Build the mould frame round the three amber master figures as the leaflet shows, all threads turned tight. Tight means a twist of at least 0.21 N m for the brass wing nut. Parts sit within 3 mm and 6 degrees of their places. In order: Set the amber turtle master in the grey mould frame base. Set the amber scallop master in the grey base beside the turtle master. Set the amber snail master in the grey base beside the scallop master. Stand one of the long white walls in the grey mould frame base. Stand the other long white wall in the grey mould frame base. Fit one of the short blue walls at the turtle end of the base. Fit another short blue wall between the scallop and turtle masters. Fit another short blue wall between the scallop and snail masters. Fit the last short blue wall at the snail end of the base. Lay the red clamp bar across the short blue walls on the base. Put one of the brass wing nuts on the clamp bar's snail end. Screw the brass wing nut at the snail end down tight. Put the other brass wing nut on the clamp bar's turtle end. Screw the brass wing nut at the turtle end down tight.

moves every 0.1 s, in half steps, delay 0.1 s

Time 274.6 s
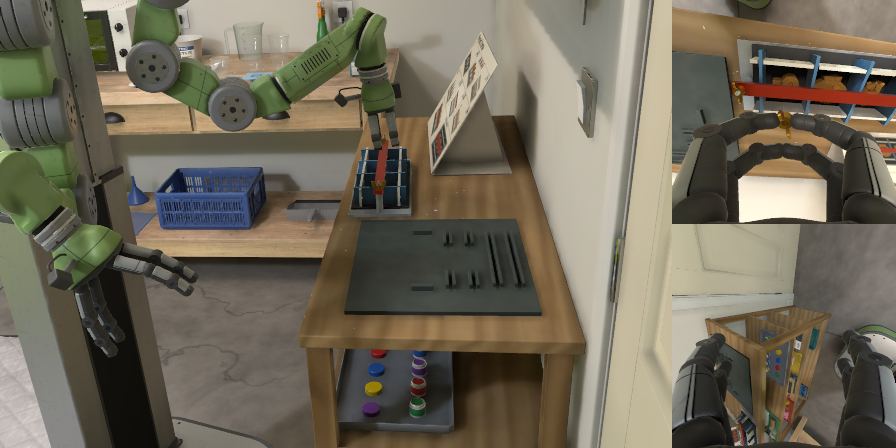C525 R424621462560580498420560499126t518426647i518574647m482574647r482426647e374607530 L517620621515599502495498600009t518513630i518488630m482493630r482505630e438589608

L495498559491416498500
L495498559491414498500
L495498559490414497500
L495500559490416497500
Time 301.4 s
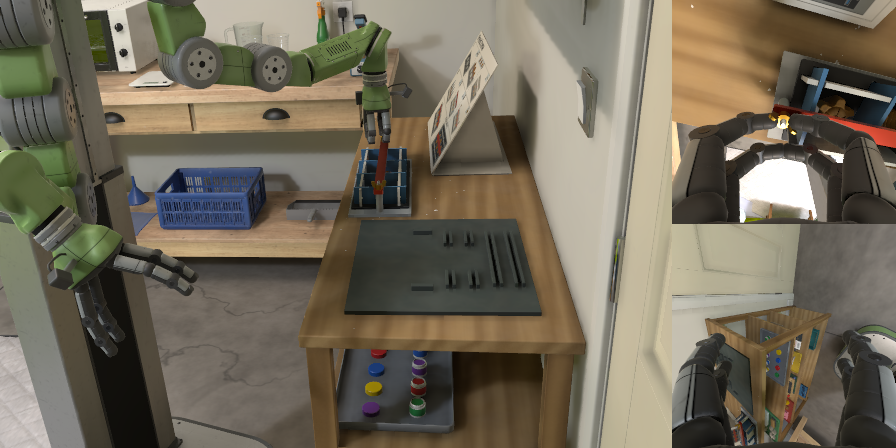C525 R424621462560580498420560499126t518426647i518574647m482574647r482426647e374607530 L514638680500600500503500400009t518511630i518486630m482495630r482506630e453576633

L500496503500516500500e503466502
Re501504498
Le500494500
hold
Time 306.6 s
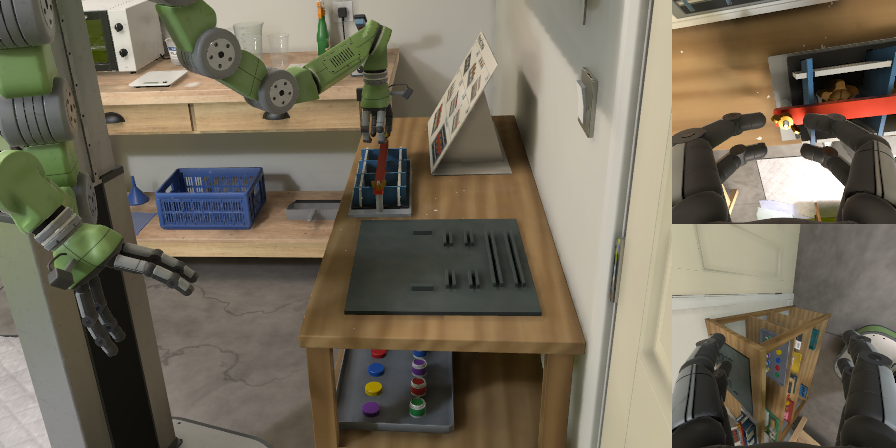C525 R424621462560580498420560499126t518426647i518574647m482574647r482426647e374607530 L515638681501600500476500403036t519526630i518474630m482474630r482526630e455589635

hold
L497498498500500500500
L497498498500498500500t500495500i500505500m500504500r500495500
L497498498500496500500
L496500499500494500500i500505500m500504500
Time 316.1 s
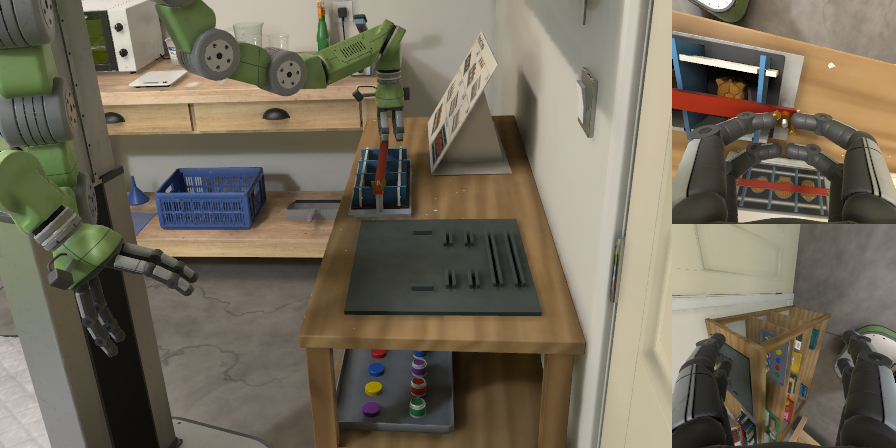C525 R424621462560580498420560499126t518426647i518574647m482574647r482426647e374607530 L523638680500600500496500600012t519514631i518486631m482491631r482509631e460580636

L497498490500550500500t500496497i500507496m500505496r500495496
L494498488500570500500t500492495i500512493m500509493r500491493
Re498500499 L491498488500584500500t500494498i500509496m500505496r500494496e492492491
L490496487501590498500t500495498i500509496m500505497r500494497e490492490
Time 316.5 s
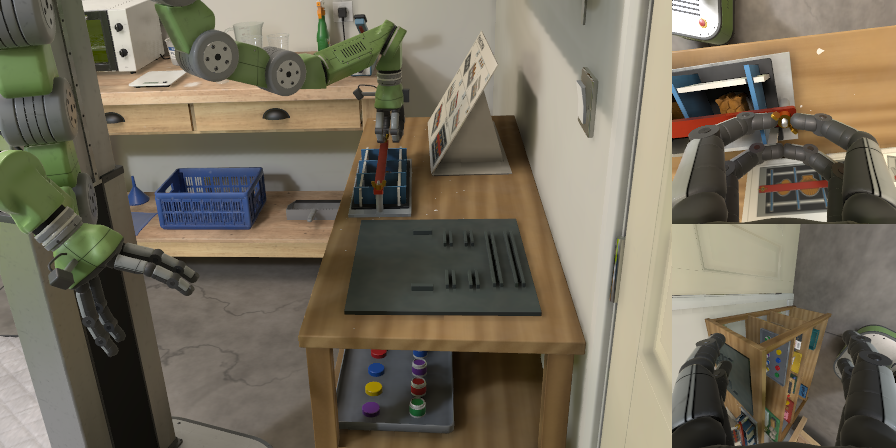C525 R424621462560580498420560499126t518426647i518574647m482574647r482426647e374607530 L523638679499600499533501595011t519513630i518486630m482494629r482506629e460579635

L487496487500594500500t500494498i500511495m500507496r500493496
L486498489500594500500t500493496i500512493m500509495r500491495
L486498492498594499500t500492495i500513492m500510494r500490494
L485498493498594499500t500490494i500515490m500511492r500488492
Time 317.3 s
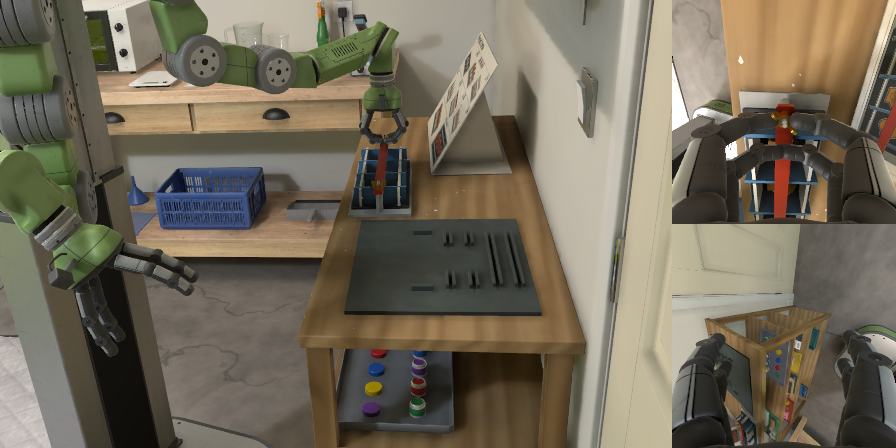C525 R424621462560580498420560499126t518426647i518574647m482574647r482426647e374606531 L518638676500600500599500483010t519513630i518487631m482495628r482505629e455577632

L486498505500584500500
L488496506500576500500t499493497i500512493m500508496r500492496
L491496505500564500500t499492496i500514491m500509495r500490494
L494498505500554500500t499491495i500515490m500511494r500489493
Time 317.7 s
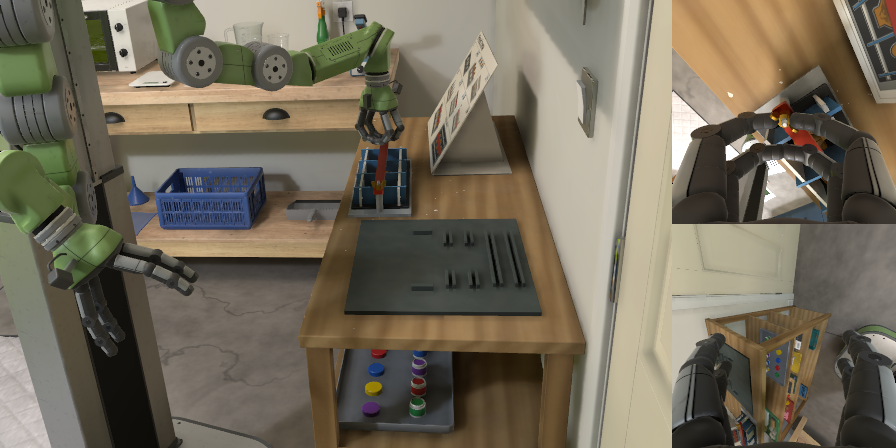C525 R424621462560580498420560499126t518426647i518574647m482574647r482426647e374606531 L515638677500600500569500427010t519513630i518487631m482495628r482505629e453575632

L492498504501546498500t500490494i500517489m500512492r500487492
L492496504501540498500
L495496504500534500500
L496496502502530501500
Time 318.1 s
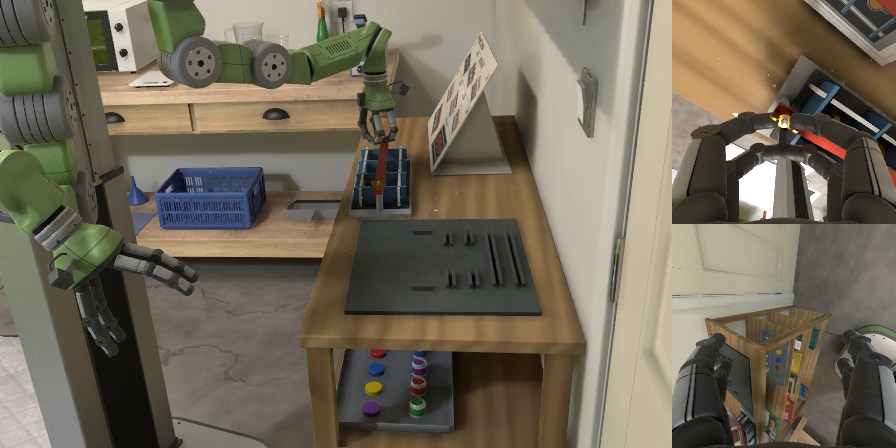C525 R424621462560580498420560499126t518426647i518574647m482574647r482426647e374606531 L515638678500600500539500408010t519513630i518487631m482495628r482505629e452574632

L496496502502526501500
L496498502500522500500
L497498500500516500500
L497498500500512500500
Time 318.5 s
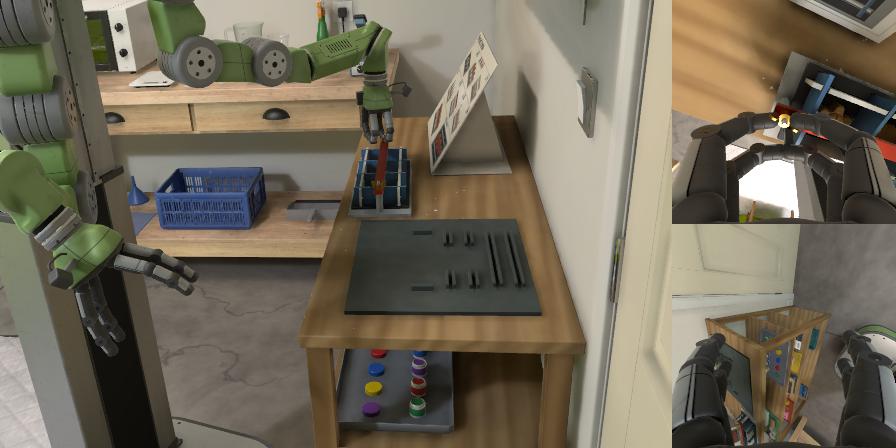C525 R424621462560580498420560499126t518426647i518574647m482574647r482426647e374606531 L514638679500600500521500402010t519513630i518487631m482495628r482505629e453573633

L497498500500510500500
hold
hold
L497496498t499493496i500513491m500510494r500490494
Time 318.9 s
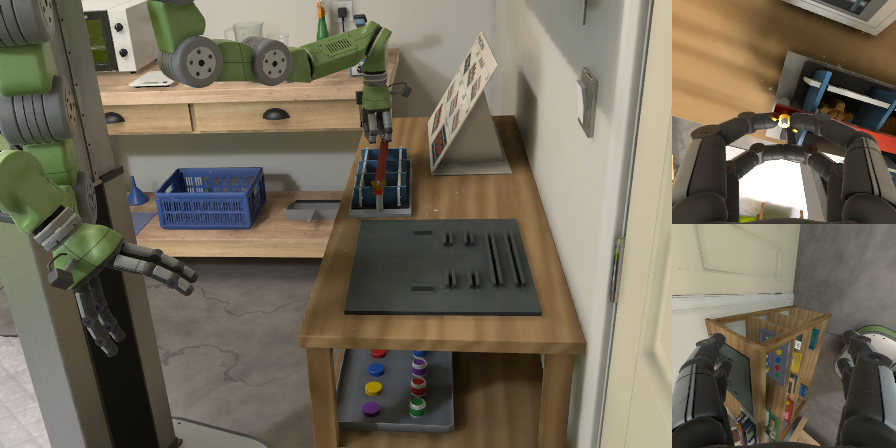C525 R424621462560580498420560499126t518426647i518574647m482574647r482426647e374606531 L514638679500600500516500401010t519513630i518487631m482495628r482505629e453573633

Lt500497498i500505497m500504498r500496498
Lt500501500i500499500m500499500r500501500
Re500502500 L496494499t500502500e500492500
Lt500502500i500498500m500498500r500502500e500494500
Lt500502500i500498500m500498500r500502500
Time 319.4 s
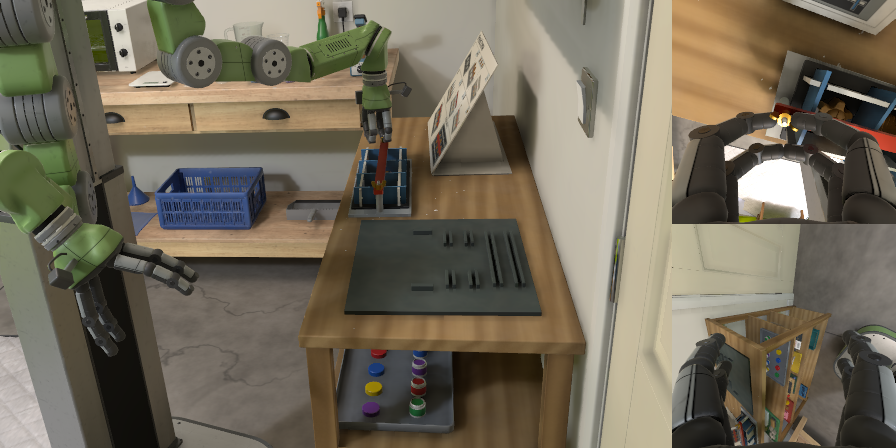C525 R424621462560580498420560499126t518426647i518574647m482574647r482426647e374606531 L514638679500600500516500401013t519514631i518485632m482493629r482507629e453572633

Lt500506500i500495499m500493500r500507500
L498494499t500512500i500489499m500486501r500515501
L498484499t500516501i500485498m500484501r500516501
L497470498t499508501i500490499r500513501
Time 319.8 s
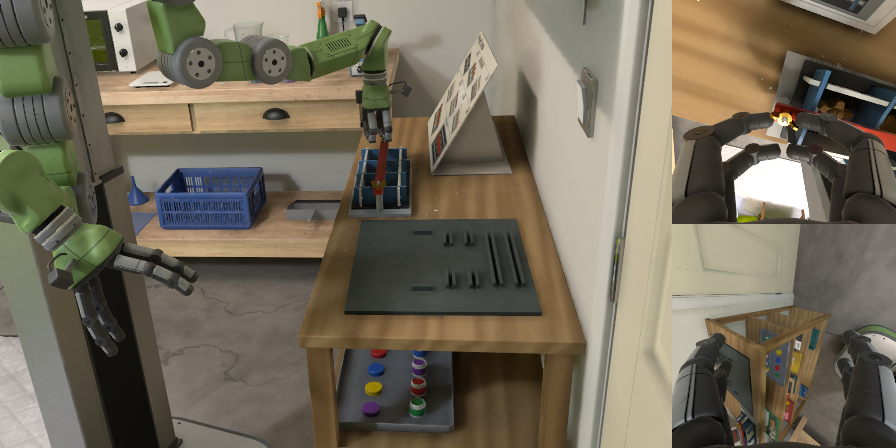C525 R424621462560580498420560499126t518426647i518574647m482574647r482426647e374606531 L514637679500600500515500401025t519521631i518480631m482487629r482513630e453572633

L497448498502494497500t499501501i500498500m500493501
L495428496505486494500t499496499
L491424493508466486500
L483434489512446479500i500502500m500499500
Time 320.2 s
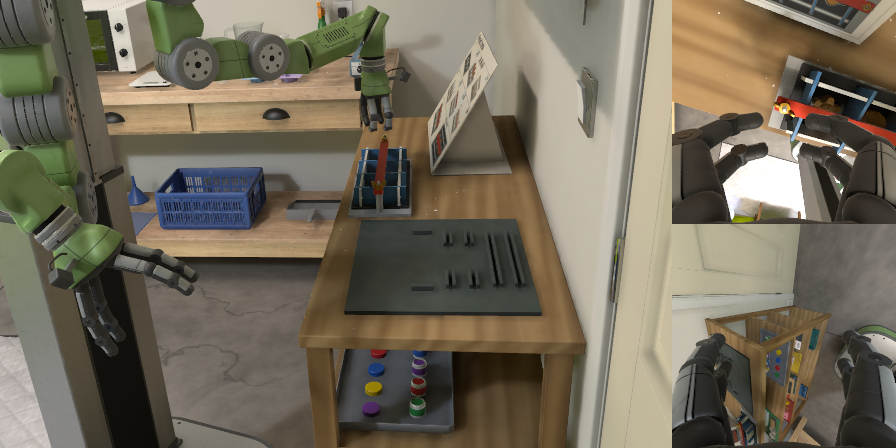C525 R424621462560580498420560499126t518426647i518574647m482574647r482426647e374606531 L514627679502600502520502402040t518528632i518472631m482475631r482526631e451569631

L475454483511446476500
L470476480507456478500
L473494479504468485500
L479502484502480491500
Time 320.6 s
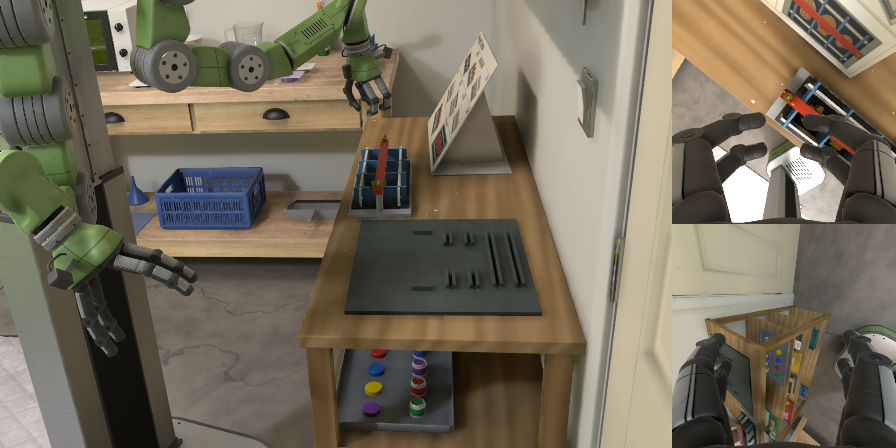C525 R424621462560580498420560499126t518426647i518574647m482574647r482426647e374606531 L510616676517598513554502416036t518526631i518474631m482474631r482526631e440574623

L487506490501490496500
L492508497
hold
hold
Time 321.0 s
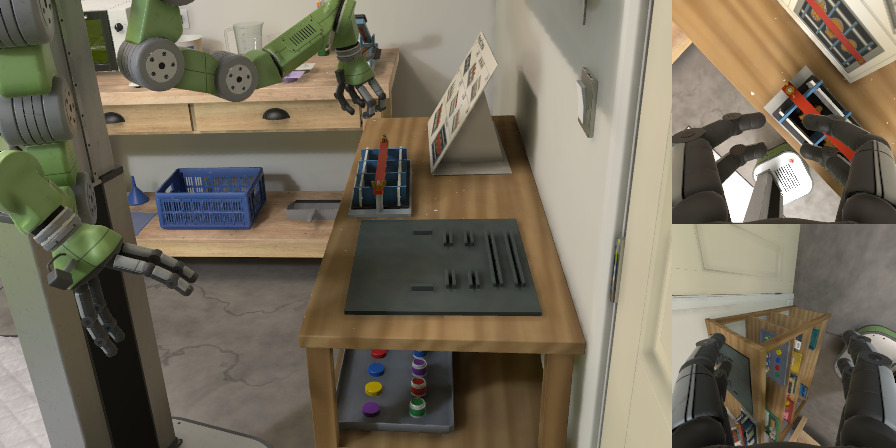C525 R424621462560580498420560499126t518426647i518574647m482574647r482426647e374606531 L507617674519597516562500422036t518526631i518474631m482474631r482526631e436577619

hold
hold
hold
hold
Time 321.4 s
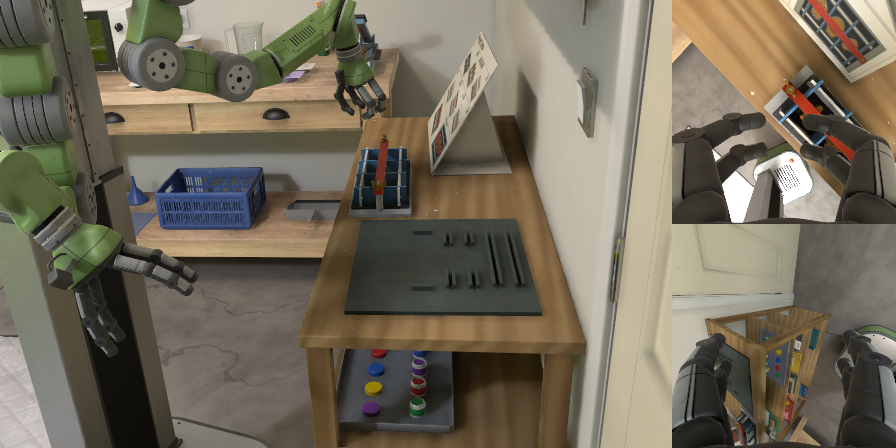C525 R424621462560580498420560499126t518426647i518574647m482574647r482426647e374606531 L507618674519597516562500422036t518526631i518474631m482474631r482526631e436577619

hold
hold
hold
hold
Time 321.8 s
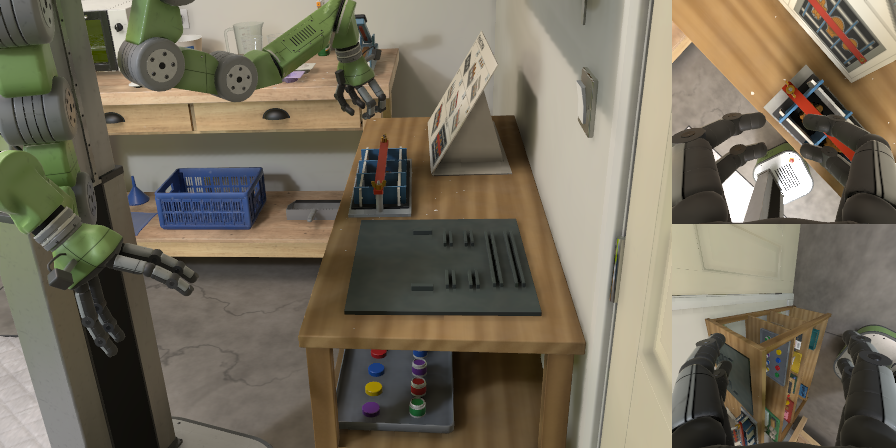C525 R424621462560580498420560499126t518426647i518574647m482574647r482426647e374606531 L507618674519597516562500422036t518526631i518474631m482474631r482526631e436577619

done
